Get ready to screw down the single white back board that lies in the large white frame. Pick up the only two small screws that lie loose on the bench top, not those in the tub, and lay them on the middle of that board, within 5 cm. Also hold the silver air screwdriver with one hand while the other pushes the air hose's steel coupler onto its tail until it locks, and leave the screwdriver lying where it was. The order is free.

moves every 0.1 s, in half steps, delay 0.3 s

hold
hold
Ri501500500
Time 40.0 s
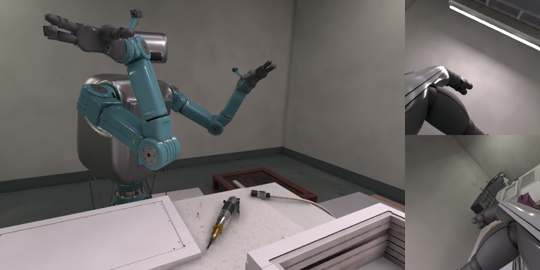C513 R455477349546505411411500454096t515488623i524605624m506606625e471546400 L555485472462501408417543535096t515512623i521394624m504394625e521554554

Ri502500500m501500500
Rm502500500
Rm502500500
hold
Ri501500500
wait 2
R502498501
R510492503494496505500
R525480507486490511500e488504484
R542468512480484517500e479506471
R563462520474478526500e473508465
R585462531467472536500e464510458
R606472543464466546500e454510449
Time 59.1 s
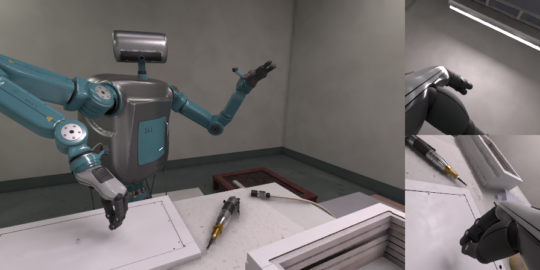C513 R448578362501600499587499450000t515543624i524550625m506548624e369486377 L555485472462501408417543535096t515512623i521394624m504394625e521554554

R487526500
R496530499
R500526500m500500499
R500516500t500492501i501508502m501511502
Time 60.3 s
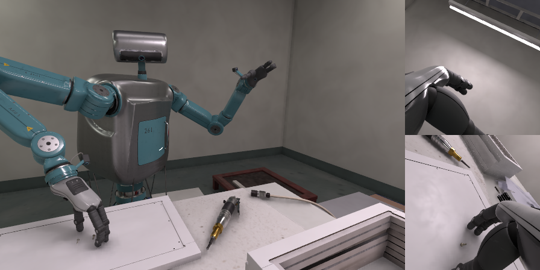C513 R435586362500600500586500448075t515501625i525591626m507591626e361489382 L555485472462501408417543535096t515512623i521394624m504394625e521554554

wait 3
Rt500498500i499503500m500502500
Rt500495500i498506500m499505500
Rt500492499i497507500m498508500
Rt501493499i498506499m498508500
Rm499506500
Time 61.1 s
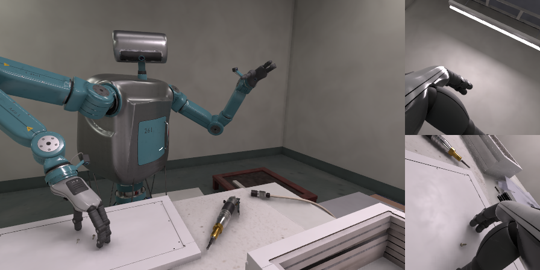C513 R435586362500600500586500448086t515496625i524598625m506597626e361489382 L555485472462501408417543535096t515512623i521394624m504394625e521554554

hold
hold
hold
hold
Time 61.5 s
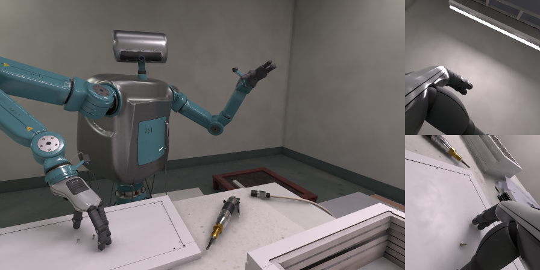C513 R435586362500600500586500448096t515489623i521605624m504606626e361489382 L555485472462501408417543535096t515512623i521394624m504394625e521554554

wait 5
R500482500 L501514490504504493500t500498501i500502501m500503500
R502464501t499508501i500494501m500497499 L500530479509508484500t500492501i500508501m500508500
R508448500t499513501i500488501m500492499 L500546471513510477500t500489501i500511501m500512500
R519444499502498499500t499516501i500485501m500488500 L500556465516512473500t500488500i500513500m500512500
R544456498504496495500t500513500i500488500m500487500 L499560462519514472500t500488500i500511500m500512500
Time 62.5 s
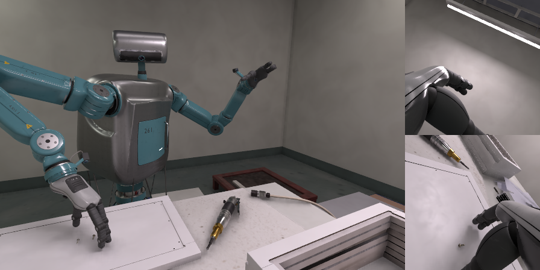C513 R435583362500600500586500448096t516488623i521606624m504606626e361487382 L555487471460504408419545537096t515511623i521396625m504395625e521554554

R568474497507496492500t500513500i500488500m500487500 L499560460519514470500t500488500i500511500m500512500
R581486494507496490500t500507500i500489500m500488500 L499560460519514470500t500486500i500512500m500512500
R585492493507494490500t500507500i500495500m500488500 L499560460519514470500t500487500i500511500m500512500
R586494498507494490500t500504500i500496500m500495500 L499560462519514470500t500499500i500503500m500504500
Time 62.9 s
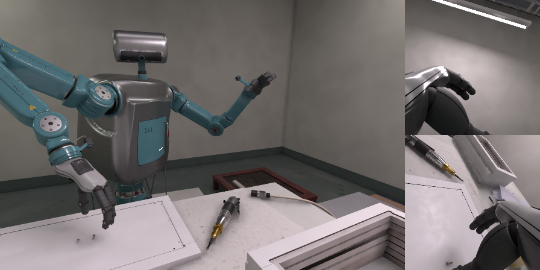C513 R442573362502600502587499450070t515506624i521589625m504593625e366477384 L555500463454523414433555550070t515496624i521411625m504410625e522555549

R585494500508494488500m500495500 L499558460519514470500t500492499i500505499m500503499
R584496504508494488500t500503500i500496500m499500500 L499558460519514470500t500501500i500503500m500502500
R585498508508494488500t500501500i500499500m500498500 L499560460517512470500t500497500i500505500m500505500
R583500514508494488500t500502500i500498500 L497562460517512471500t500495500i500503500m500502500
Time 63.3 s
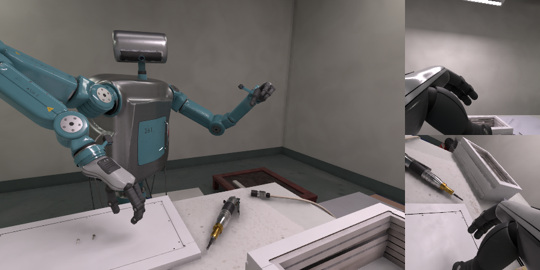C513 R460571362509599508588496453052t515514624i521581625m504581625e375481375 L555514455453544424452560564048t515485624i521422626m504422625e523552544

R582502520510494488500t500499500i500501500m500499500 L497560460519514472500t501479496i500513498m500506499
R580504525512494489500 L497560460519514470500t500499500i500501500m500501500
R579506529512494489500t500499500i500501500 L497558460519514470500t500503501i500498501
R578508533512494489500 L495560461519512470500
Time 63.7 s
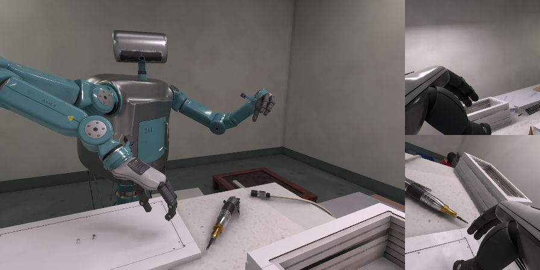C513 R479571364516598515590491457048t515515624i521578626m504579625e383492366 L554527447458563435472559576039t515480624i521427625m504425625e525550538

R575510534512496489500e542636498 L495560461517512470500i500497500
R576510539512496487500 L497562460517514470500
R576510541512494487500 L497560460517514470500t500501500
R569510537512494489500 L495562459519514470500
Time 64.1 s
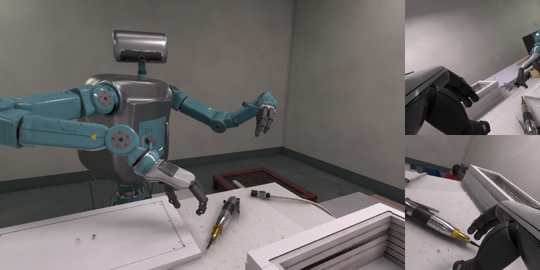C513 R496573371523594524591488460049t515515624i521579626m504579625e389518361 L554541439468580449492551585037t515479625i521427626m504427625e526546531

R561508532509496490500 L495560459519514470500
R545506525506496493500 L495562459519512470500
R530506517506498495500 L495562461517512470500
R516502509 L495560461517514470500
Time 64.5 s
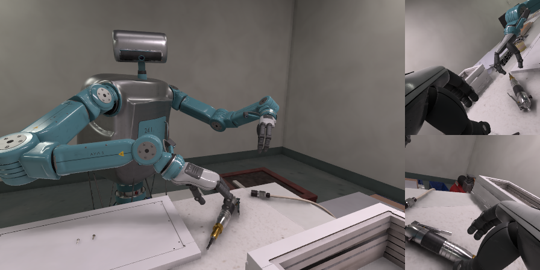C513 R511574380529590533591484463049t515515624i521579626m504579625e401539363 L554555431482591463512539591038t515480625i521427625m504426625e525542523

R505500504501500498500 L494558463517512471500
L494546469512510479500e491484466
L496532478509508484500e496482478
L501516490
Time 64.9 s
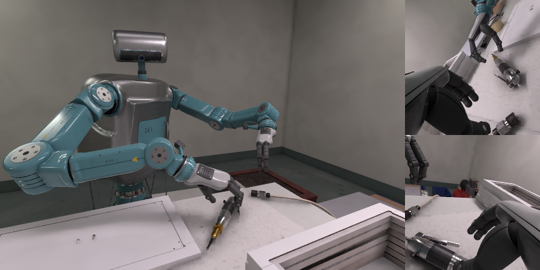C513 R517575383531588537591483463049t515515624i521579626m504579625e408546365 L553568423500597477528522593038t515480625i521427625m504426625e522539513

hold
L500502500
hold
hold
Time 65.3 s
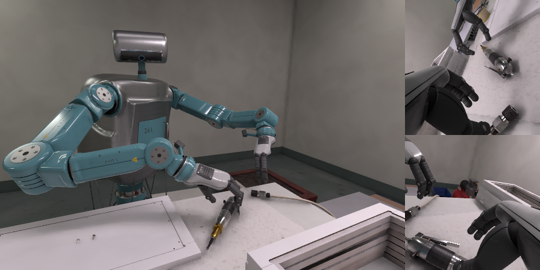C513 R517575383531588536591483463049t515515624i521579626m504579625e408546365 L553574419508598482534514593038t515480625i521427625m504426625e521536508

R500512500 L500516500500496500500
R502526501 L500532500500494500500e502508509
R502534501 L500542500500494500500e502510507
R500534500 L501540498500496500500e499508504
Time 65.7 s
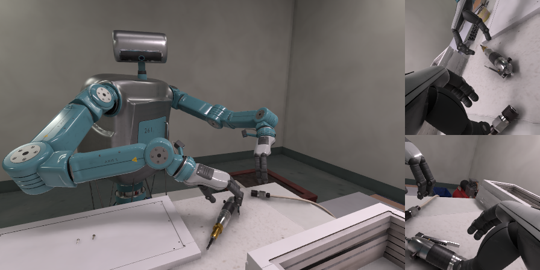C513 R517575383531588536591483463049t515515624i521579626m504579625e408546365 L553575419508598482534515593038t515480625i521427625m504426625e521536507

R498534499 L499538498500498500500e498508499
R500534500 L500532500e497506497
R500530500 L500528500e495506496
R500524500 L498524499e495504496
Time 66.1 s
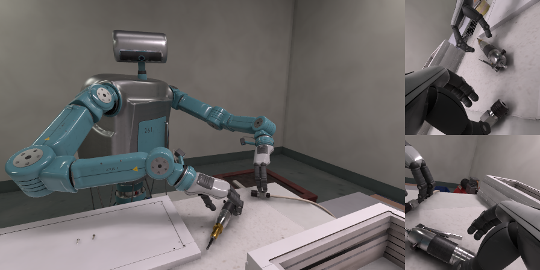C513 R517582383531588537591483463049t515515624i521579626m504579625e407548366 L553583419509598482530514594038t515480625i521427625m504426625e521538509

R500514500 L498516499
hold
hold
Rt500503500i500497500m500497500 Lt500496500i500502500m500502500
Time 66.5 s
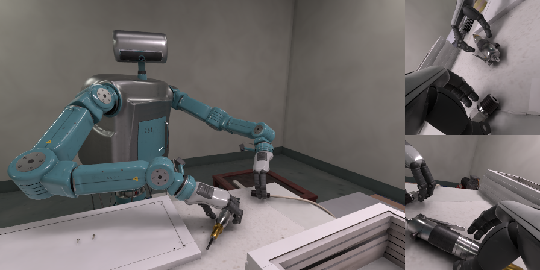C513 R517588383531588537591483463049t515515624i521579626m504579625e407551367 L553589419509598482530514594038t515480625i521427625m504426625e520539508

Rt500505500i500495500m500495500 Lt500494500i500504500m500505500
Ri500495500 Li500504500
Rt500504500i500494500m500495500 Lt500495500i500504500m500505500
Rt500504500i500494500m500495500 Lt500495500i500504500m500505500
Rt500504500i500494500m500495500 Lt500495500i500504500m500505500
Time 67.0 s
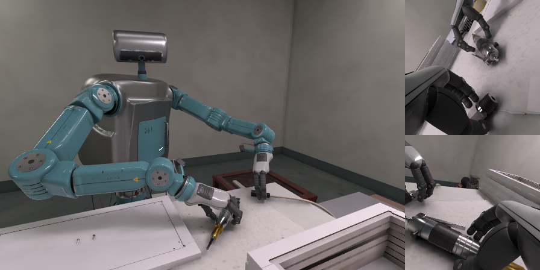C513 R517588383531588536591483463043t515518624i521576626m504576625e407551368 L553589419509598482530514594031t515476625i521429625m504429625e520539508

Rt500504500i500494500m500495500 Lt500495500i500504500m500505500
Rt500504500i500499500m500495500 Lt500500499i500504500m500505500
Rt500499500m500495500 Li500504500m500499500
Rt500506499i500494499m500499500 Lt500497499i500500499m500501499
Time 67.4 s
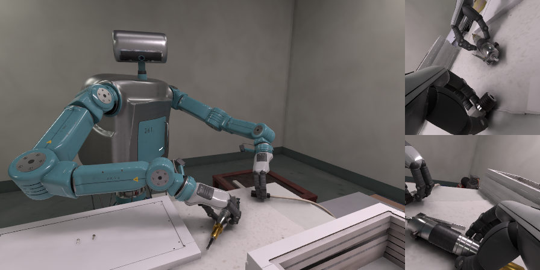C513 R517588383531588536591483463032t515522624i521569626m504570625e407551368 L553589419509598482530514594021t515471625i521434625m504435625e520539508

Rt501520495i499484496m500495498 Lt501483496i500507498m500504498
Rt503533489i499477492m500490496 Lt503470489i499515494m500510496
Rt504537486i499475490m501488495 L500498500t504463483i499523491m500513494
Rt504537485i499474490m501487495 L496486501t504465484
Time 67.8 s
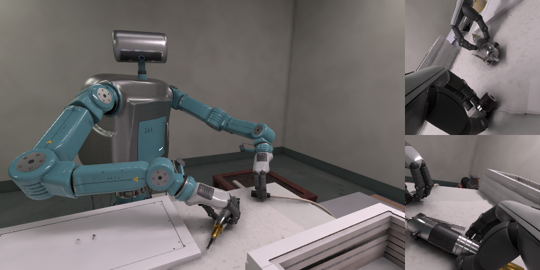C513 R517588383531588536591483463030t515523624i521568626m504568626e407551368 L553589419509598482530514594020t515472624i521436625m504436625e520539508

Ri499474490 L493476502m501513495
L495482503m501513495
L499492502
hold
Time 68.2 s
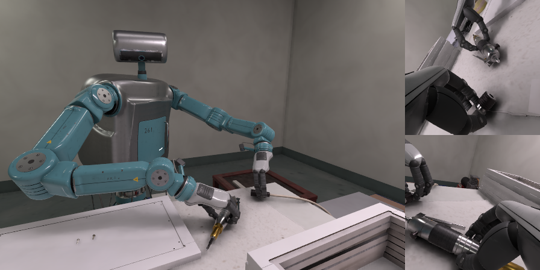C513 R517588383531588537591483463027t515525624i521567625m505566625e407551368 L552587419509598482530514594016t516468624i522437625m503437625e520539508

hold
hold
hold
L497500503500490500500
L494500507500480500500
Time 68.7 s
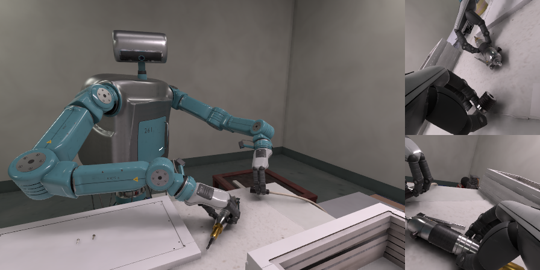C513 R517588383531588537591483463027t515525624i522567625m505566625e407551368 L552586419509598482530514594016t516468624i522437625m504437625e521539510

L489500509500472500500
L486500511500466500500
L486500513500462500500
L486500513500462500500
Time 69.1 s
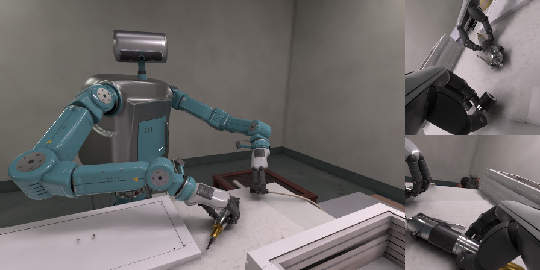C513 R517588383531588537591483463027t515525624i522567625m505566625e407551368 L551586420511598484521514597016t516468624i522437625m504437625e522541513

L486498513500462500500
L486500513500462500500
L486500513500462500500
L488500513500462500500
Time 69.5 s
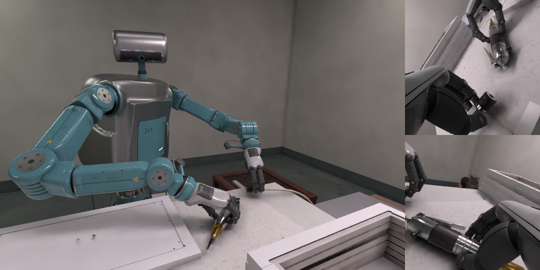C513 R517588383531588537591483463027t515525624i522567625m505566625e407551368 L548586423515598487494514599016t516468624i522437625m504437625e524544522

L488500513500462500500
L486500513500462500500
L486500511500462500500
L488500511500460500500
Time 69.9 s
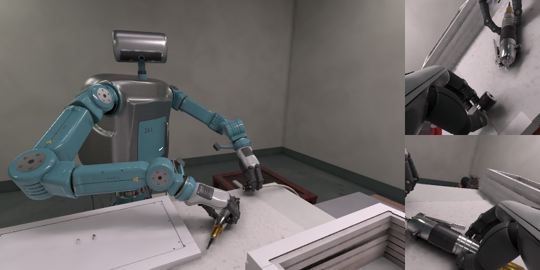C513 R517588383531588537591483463027t515525624i522567625m505566625e407551368 L546586426518598492467514593016t516468624i522437625m504437625e523548525

L488500513500460500500e488510484
L486500513500462500500e489508482
L486500513500462500500e486508477
L486502513502462501500
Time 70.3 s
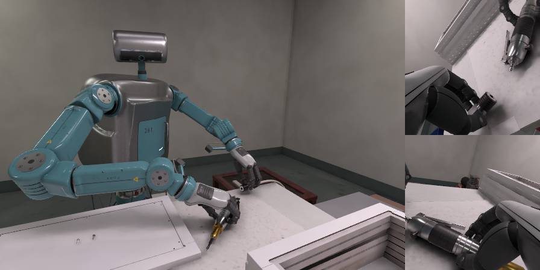C513 R517588383531588537591483463027t515525624i522567625m505566625e407551368 L543586429519598497442514580016t515468624i522437625m504437625e520552523

L488500511502462499500
L488500511501464498500
L486500506500466500500
L484502497502468501500
